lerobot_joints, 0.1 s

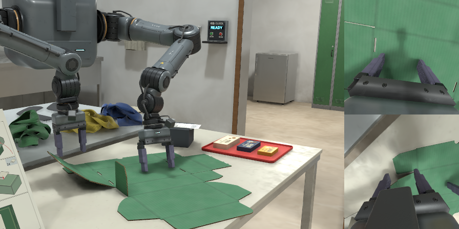R joints 94 32 -116 124 -64 -11 8, 349 -118 70, 1 7 -100, 16 98 7, 66. L joints 85 25 -114 95 -55 -21 -33, 518 102 18, 29 -6 -96, -19 -98 0, 88. Torso joints 396. Base. Camera 1584 -776 465, -74 65 -19, 65 76 3
{"right_j1.pos": 93.7, "right_j2.pos": 31.9, "right_j3.pos": -115.9, "right_j4.pos": 123.6, "right_j5.pos": -64.1, "right_j6.pos": -10.8, "right_j7.pos": 7.7, "right_grip.pos": 70, "left_j1.pos": 85.2, "left_j2.pos": 24.7, "left_j3.pos": -114.1, "left_j4.pos": 95.3, "left_j5.pos": -55.0, "left_j6.pos": -21.1, "left_j7.pos": -33.2, "left_grip.pos": 93, "t1.pos": 396.1, "forward.pos": 0.0, "left.pos": 0.0, "turn_left.pos": 0.0}

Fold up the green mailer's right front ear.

{"right_j1.pos": 90.4, "right_j2.pos": 30.1, "right_j3.pos": -118.3, "right_j4.pos": 120.5, "right_j5.pos": -61.6, "right_j6.pos": -14.0, "right_j7.pos": 6.0, "right_grip.pos": 70, "left_j1.pos": 84.5, "left_j2.pos": 24.3, "left_j3.pos": -114.9, "left_j4.pos": 94.6, "left_j5.pos": -54.0, "left_j6.pos": -21.8, "left_j7.pos": -33.3, "left_grip.pos": 94, "t1.pos": 396.8, "forward.pos": 0.0, "left.pos": 0.0, "turn_left.pos": 0.0}
